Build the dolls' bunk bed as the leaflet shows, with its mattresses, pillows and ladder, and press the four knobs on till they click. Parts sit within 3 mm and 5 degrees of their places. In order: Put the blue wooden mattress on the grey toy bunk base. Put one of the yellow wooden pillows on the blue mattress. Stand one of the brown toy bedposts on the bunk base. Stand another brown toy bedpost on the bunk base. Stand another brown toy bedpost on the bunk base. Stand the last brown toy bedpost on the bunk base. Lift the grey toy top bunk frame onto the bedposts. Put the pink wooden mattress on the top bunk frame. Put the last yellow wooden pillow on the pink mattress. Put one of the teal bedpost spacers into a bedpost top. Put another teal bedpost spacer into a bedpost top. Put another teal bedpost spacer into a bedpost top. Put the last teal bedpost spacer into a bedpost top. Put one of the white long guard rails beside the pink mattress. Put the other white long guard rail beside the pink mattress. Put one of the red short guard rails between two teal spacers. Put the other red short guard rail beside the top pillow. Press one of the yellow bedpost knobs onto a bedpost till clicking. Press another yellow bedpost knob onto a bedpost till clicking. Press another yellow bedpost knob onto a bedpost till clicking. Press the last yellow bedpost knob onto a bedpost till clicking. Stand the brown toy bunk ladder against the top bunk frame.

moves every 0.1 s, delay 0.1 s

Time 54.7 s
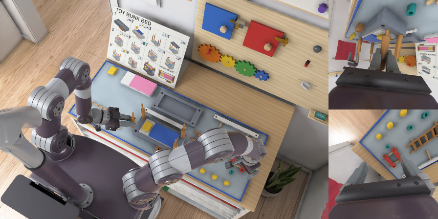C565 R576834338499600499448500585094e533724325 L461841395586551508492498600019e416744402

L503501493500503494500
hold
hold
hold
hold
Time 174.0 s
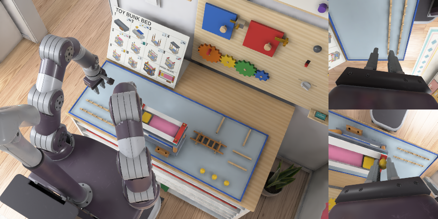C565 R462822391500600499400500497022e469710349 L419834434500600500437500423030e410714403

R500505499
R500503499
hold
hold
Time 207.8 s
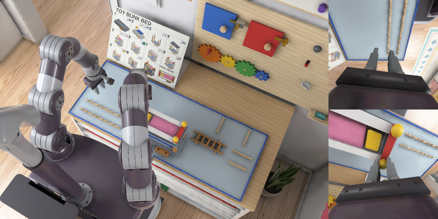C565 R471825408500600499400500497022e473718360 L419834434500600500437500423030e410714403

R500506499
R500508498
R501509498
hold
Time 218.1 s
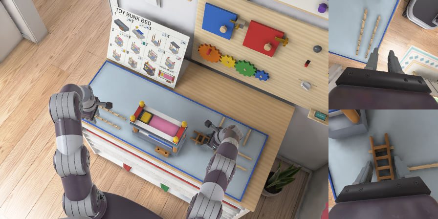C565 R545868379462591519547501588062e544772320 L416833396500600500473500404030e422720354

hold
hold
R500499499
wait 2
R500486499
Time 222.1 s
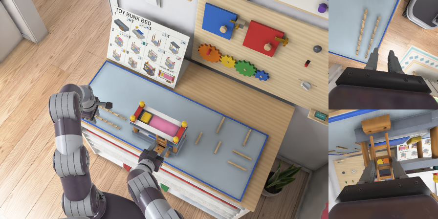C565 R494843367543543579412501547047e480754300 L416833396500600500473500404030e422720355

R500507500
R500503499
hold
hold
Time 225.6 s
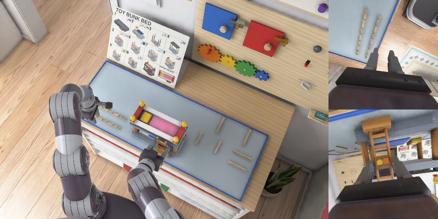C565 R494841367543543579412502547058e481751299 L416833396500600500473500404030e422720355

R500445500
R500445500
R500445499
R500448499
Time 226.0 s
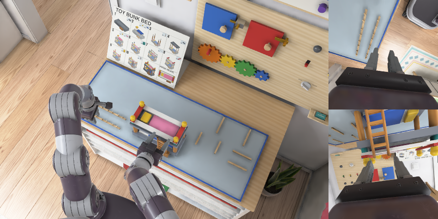C565 R493818367542543579411502546058e485733292 L416833396500600500473500404030e422720355

R500453499
R501462499
R501472499
R501485499
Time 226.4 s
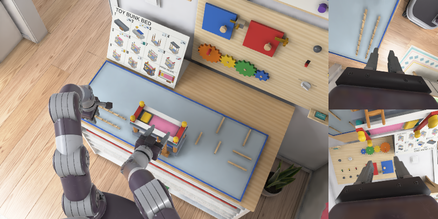C565 R493799367543543579412502547058e489719285 L416833396500600500473500404030e422720355

R500494500
hold
hold
hold
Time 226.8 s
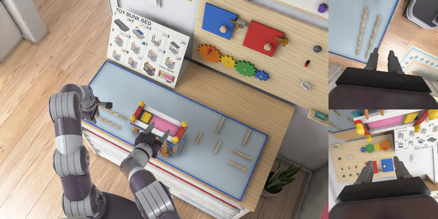C565 R493796367543543579412502547058e490717284 L416833396500600500473500404030e422720355

hold
hold
hold
hold
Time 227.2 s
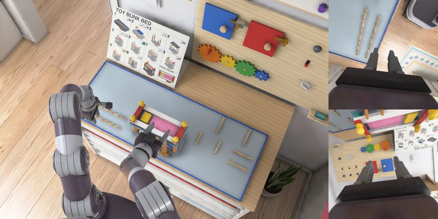C565 R493796367543543579412502547058e490717284 L416833396500600500473500404030e422720355

hold
hold
hold
hold
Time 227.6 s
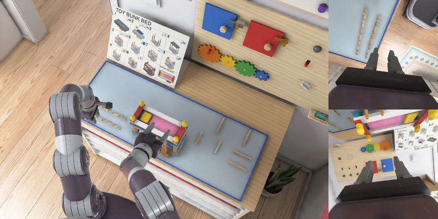C565 R493796367543543579412502547058e490717284 L416833396500600500473500404030e422720355

done
